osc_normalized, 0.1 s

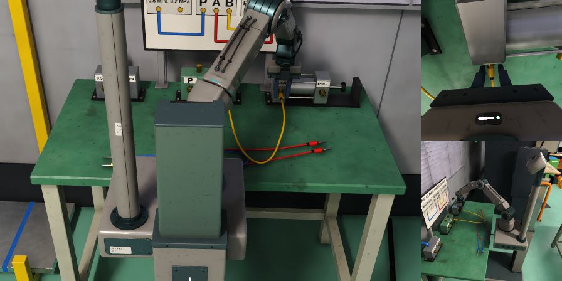R 609 -284 66, -3 0 -100, -1 -100 0, 28. Base. Camera -1000 -41 1008, 81 0 -58, 1 -100 2

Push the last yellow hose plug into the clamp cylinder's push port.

[0.000, 0.000, 0.000, 0.000, 0.000, 0.000, 0.49, 0.000, 0.000, 0.000]
